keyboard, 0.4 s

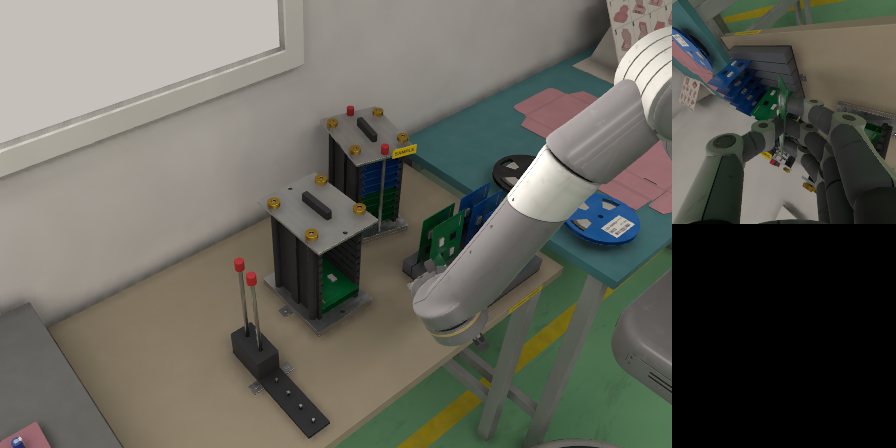R 214 859 812, 16 64 75, -84 49 -24, 0, tips 0 -11 175, 30 9 177, 0 8 177, -30 8 177. Base. Camera 1826, 1 66 75, 100 -1 0

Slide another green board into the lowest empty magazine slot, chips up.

> a25 f34 s28 i16 q25 l13
